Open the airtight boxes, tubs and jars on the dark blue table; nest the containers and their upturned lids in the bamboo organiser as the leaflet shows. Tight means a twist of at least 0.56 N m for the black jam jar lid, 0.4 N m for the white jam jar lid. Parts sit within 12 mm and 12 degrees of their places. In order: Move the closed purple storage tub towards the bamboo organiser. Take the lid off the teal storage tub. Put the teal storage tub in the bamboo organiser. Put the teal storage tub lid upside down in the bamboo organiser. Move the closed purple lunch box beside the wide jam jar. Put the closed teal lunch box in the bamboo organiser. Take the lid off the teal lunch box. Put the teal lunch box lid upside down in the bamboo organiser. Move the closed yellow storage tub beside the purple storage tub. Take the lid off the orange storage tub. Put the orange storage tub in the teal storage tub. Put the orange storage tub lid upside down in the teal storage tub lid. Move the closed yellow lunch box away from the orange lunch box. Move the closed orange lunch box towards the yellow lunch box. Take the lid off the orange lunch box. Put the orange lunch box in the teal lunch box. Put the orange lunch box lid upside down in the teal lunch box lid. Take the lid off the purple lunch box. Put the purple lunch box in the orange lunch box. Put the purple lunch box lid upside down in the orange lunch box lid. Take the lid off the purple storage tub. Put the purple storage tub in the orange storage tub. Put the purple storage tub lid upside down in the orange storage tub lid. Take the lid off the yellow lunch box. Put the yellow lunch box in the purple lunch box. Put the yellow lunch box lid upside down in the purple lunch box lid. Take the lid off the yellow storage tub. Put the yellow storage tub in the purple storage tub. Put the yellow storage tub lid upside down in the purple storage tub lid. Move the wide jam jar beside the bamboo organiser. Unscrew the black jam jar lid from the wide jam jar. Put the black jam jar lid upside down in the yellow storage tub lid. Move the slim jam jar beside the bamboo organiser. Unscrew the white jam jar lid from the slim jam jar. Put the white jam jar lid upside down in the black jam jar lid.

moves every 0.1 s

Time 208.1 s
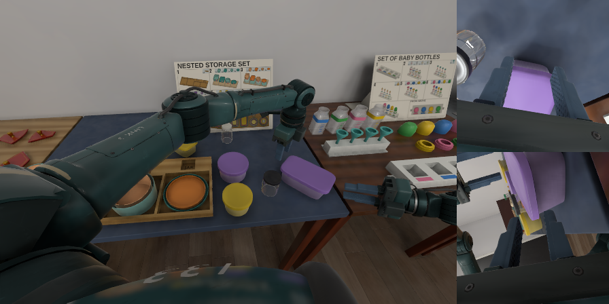C543 R585617327413527542524596489027e624558244 L548612361499600501565499576044e481554325 E524543

R492503508 L499508502
R485505515 L498515502
R485505514 L499518501500499499500
R489504509 L500516501e502505499
R491503507 L500512501500500500500
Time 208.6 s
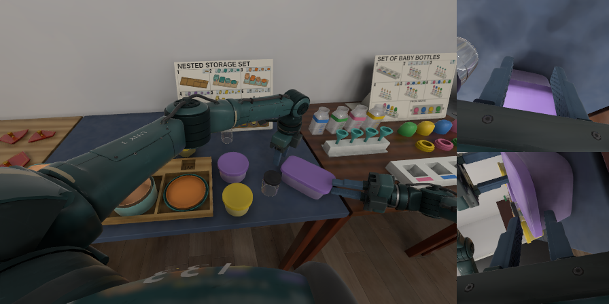C543 R578619333413527542524596489027e620561249 L547620362500600501564499577044e481558325 E524543

R494502506 L500508500
R496497503 L500505499
R499493501 L501501499
R499494501 L504500497
R497498502 L507500495
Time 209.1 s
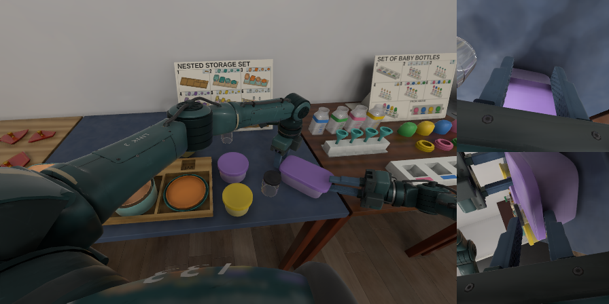C543 R577617335413527542524596488027e620560250 L548622361500600501565499576045e483559324 E524543

R496499503 L508500493
R493497505 L511500491
R490496506499499501500 L512500490
R488496507497499502500 L513500489
R487496507493498503500 L513500489
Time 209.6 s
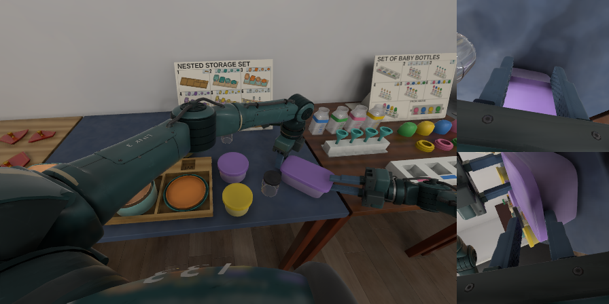C543 R578618335414530541525595483028e620559250 L549622361498600503563499577044e484558323 E524543

R487495507489498504500
R488495508486498505500
R488495507488498505500
R490497503498501503500 L509500491
R493498500508505501500e508498490 L506499493
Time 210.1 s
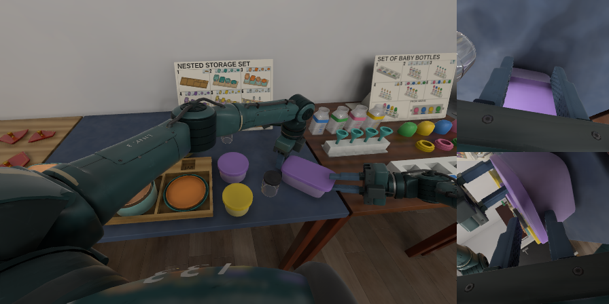C543 R578617336414535537523592467028e618556254 L549622361498600502564499577045e484558323 E524543

R496499499514509499500 L504499496
R498501500515511498500 L501500500
R498501501513512499500 L495500504
R499499502510512499500 L490500508
R499490503505508499500 L490500508
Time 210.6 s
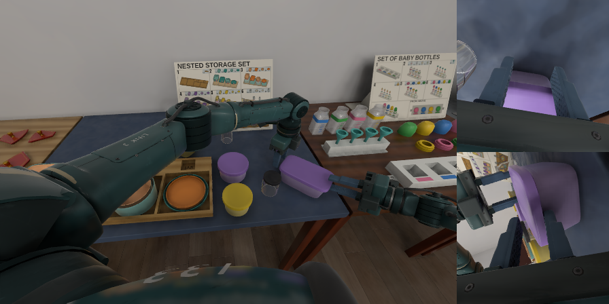C543 R577617336425527560521596483027e624558242 L546622363500600501565499576044e482559324 E524543

R497483503 L495500504
R495487504 L502500499
R495498504500500500473 L506500496
R496501503 L505500496
hold
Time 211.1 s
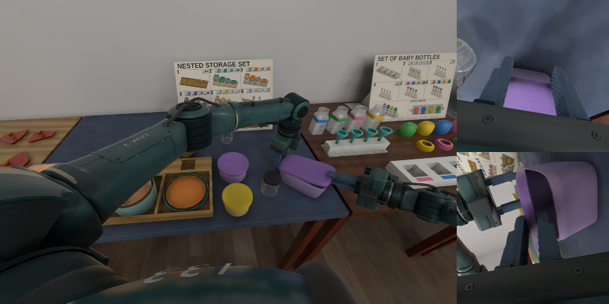C543 R575613338426527561521596483012e625556242 L547622362500600501564499576044e482559324 E524543

hold
R500501500 L500499500
R500497500 L497496503
R500490500498500498500 L494492505
R500483500497500497500 L494491504
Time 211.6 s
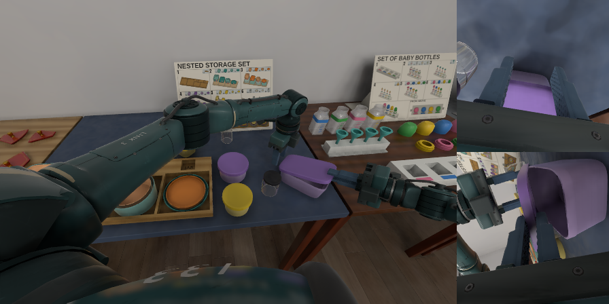C543 R575609338426528561522596482010e626554241 L546619363500600501565499576044e481558325 E524543

R500478500498500497500 L497491502
R500480500499500498500 L498488502
R499485500499499499500 L498484502e497490503
R499492501 L498485502e497489503
L498490501
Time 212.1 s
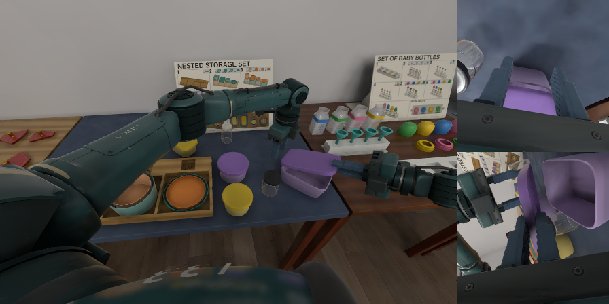C543 R575601338427532560525595480010e627546241 L545612364500600501565499576044e479554326 E524543

hold
hold
L500500500
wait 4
L501500500
hold
hold
hold
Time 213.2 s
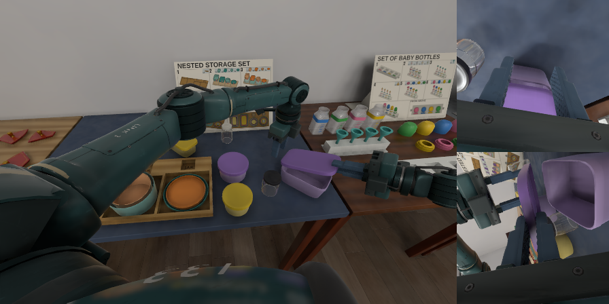C543 R575601338426532560525595480010e627546241 L545612364500600501565499576044e479553326 E524543

R505497497500500501500
R511493494501500502500
R521490489503500503500 L504499497
R532488484505500505500 L509498493
R543488478506500508500 L517497486500499500500
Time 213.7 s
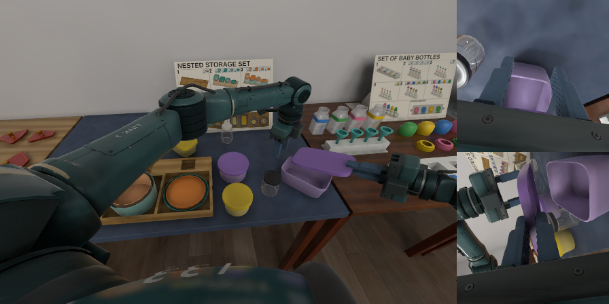C543 R584597333425526561520597484010e629546234 L547611363500600501565499576044e480553326 E524543

R550488474506499509500 L524498480
R553488473507499509500 L530500475500499500500
R552489473507500509500 L533502472500498500500
R548490475506500508500 L529503476
R541491478506499507500 L521504482500499500500
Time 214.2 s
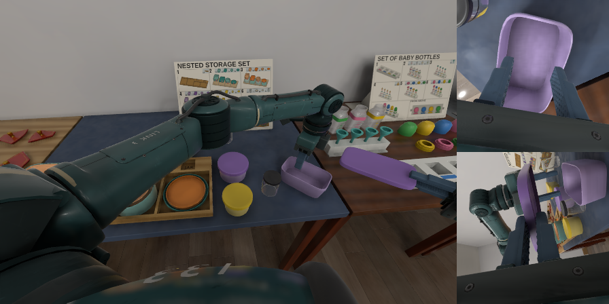C543 R612591319422506563504600496010e632551223 L562611350500600501562499578044e492554320 E524543

R530493485504500505500e500504502 L512505489
R519496491503500503500 L506504495
R508497496 L502502499500500500500
L500501500
hold
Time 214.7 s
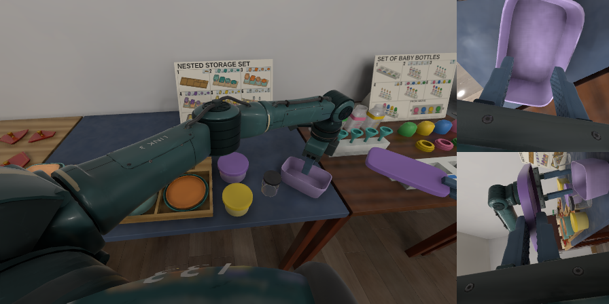C543 R622589314422498562499600501010e632553223 L566613347500600501562499579044e496555317 E524543

hold
L500506500
L500512500
L500518500500500501500
L500519501
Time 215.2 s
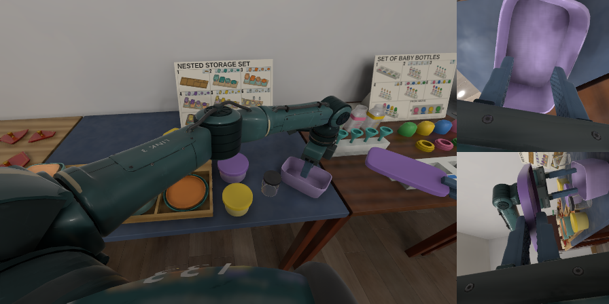C543 R622589314422498562499600501010e632553223 L565618347499600501562500579044e497557316 E524543

L500515500
L500509500500500500529
L500504500
L500502500
hold
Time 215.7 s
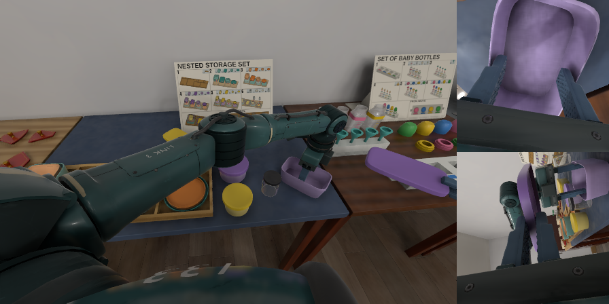C543 R622589314422498562499600501010e632553223 L566623347499600501562500579060e498559314 E524543

hold
hold
hold
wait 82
R500500500505500496500 L499495500
R500500500511500491500 L497487500e492490508
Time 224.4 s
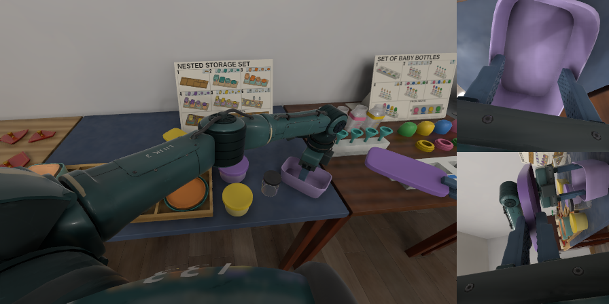C543 R622589314422498562501600504010e632553223 L565622347499600501562500578063e498559315 E524543

R501500500519500484500 L491474500500501500500
R500500500527500478500 L483464499500502500500
R500500500534501473500 L472461498500503500500
R500500500537501470500 L462462498500504500500
R500499500538500469500 L453471497499505500500
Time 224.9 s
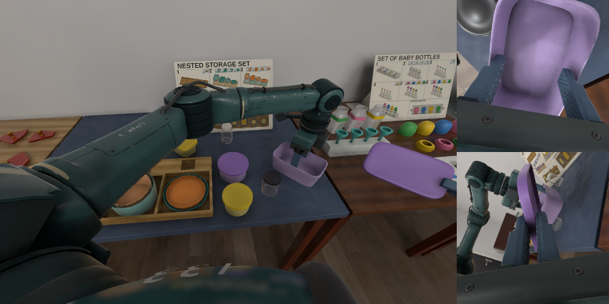C543 R622589314422498563541574553010e632555221 L553604346499600502565499576063e480550326 E524543

R499500500538500468500e500502499 L447482496499506500500
R500500501538500468500 L441492496499506500500
R500500501539500469500 L438497496499507500500e436499507
R500500500539500469500 L436500496499507501500e436500501
R500500500538501469500 L437501496500507501500e439498496
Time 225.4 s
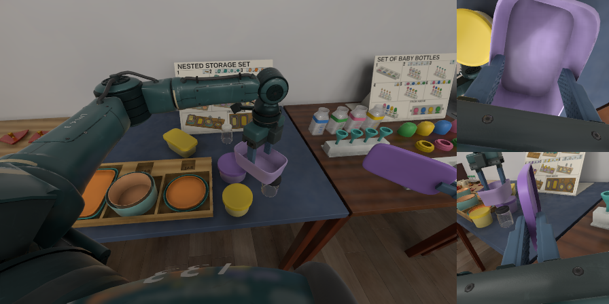C543 R622590314422499562562488578010e631558221 L521600344500600501574499567063e446550332 E524543

R500500500538501468500 L437501495500507500500
R500499500539500468500 L436500495499507500500
R500499500539500468500 L436500496499507501500
R500500500538500469500e499502498 L437501496499507501500
R501500500535500471500 L437501496500507500500
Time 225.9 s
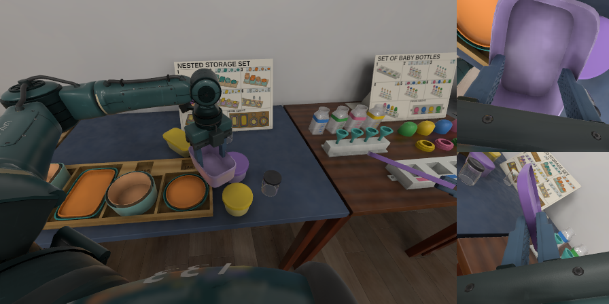C543 R622589314422500563530412537010e631560219 L486600341500600501582500557063e413548322 E524543

R500500500531500475500 L436501496500507500500
R500501500523500482500 L436501495500507501500
R500500500514500488500 L437500495500507501500
R500500500507500494500 L437500496499507501500
L437500496499507500500
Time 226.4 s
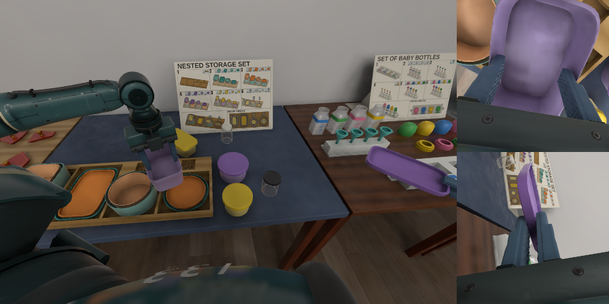C543 R622589314422500563501400501010e631562218 L451601339500600501589500545063e387545298 E524543

R500500500 L438500496500507500500
L438500495500507501500
L437501495500507501500e483495456
L438500496500507500500
L438500496500507500500
